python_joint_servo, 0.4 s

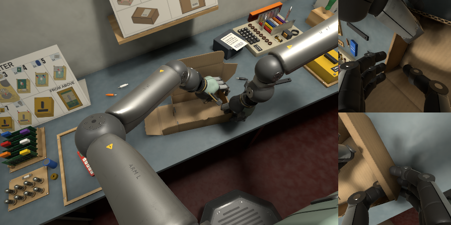R joints 94 25 -121 112 -54 -23 -59, 489 -81 42, 27 9 -96, -58 -78 -24, 6, tips 0 -13 143, 23 0 142, 0 12 145, -23 8 144. L joints 79 24 -98 85 -42 7 65, 574 -63 88, 5 -61 -79, -8 79 -61, 30, tips 0 24 145, 23 -23 147, 0 -23 147, -23 -23 147. Torso joints 762. Base. Camera 179 243 763, 51 -11 -85, -38 -92 -11
right.servo_j([1.632, 0.428, -2.110, 1.960, -0.949, -0.403, -1.033])
right.gripper.move(0.006)
right.move_thumb(0.000, -0.013, 0.143)
right.move_index(0.023, 0.000, 0.142)
right.move_middle(0.000, 0.012, 0.145)
right.move_ring(-0.023, 0.008, 0.144)
left.servo_j([1.377, 0.418, -1.718, 1.477, -0.734, 0.128, 1.138])
left.gripper.move(0.030)
left.move_thumb(0.000, 0.024, 0.145)
left.move_index(0.023, -0.023, 0.147)
left.move_middle(0.000, -0.023, 0.147)
left.move_ring(-0.023, -0.023, 0.147)
torso.move(0.762)
base.move(0.000, 0.000, 0.000)

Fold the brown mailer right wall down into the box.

right.servo_j([1.625, 0.426, -2.114, 1.954, -0.942, -0.410, -1.037])
right.gripper.move(0.000)
right.move_thumb(0.000, 0.002, 0.137)
right.move_index(0.023, -0.008, 0.138)
right.move_middle(0.000, -0.005, 0.138)
right.move_ring(-0.023, 0.007, 0.144)
left.servo_j([1.383, 0.347, -1.749, 1.353, -0.748, 0.247, 1.017])
left.move_thumb(0.000, 0.025, 0.144)
left.move_middle(0.000, -0.024, 0.147)
